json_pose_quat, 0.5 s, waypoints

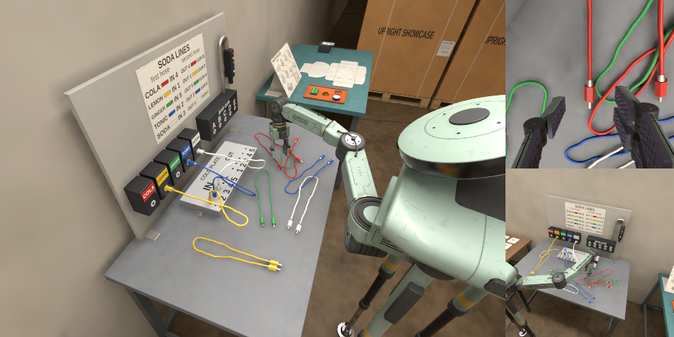R 715 -368 83, -12 8 -99, -57 -82 0, 56. Base. Camera 247 582 915, 41 -62 -66, -84 -54 -1
{"arm": {"position": [0.715, -0.368, 0.083], "rotation": [0.021, -0.952, 0.298, 0.067], "gripper": 0.056}, "base": [0.000, 0.000, 0.000]}

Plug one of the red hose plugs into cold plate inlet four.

{"arm": {"position": [0.746, -0.391, 0.024], "rotation": [0.005, -0.960, 0.281, 0.018], "gripper": 0.016}}
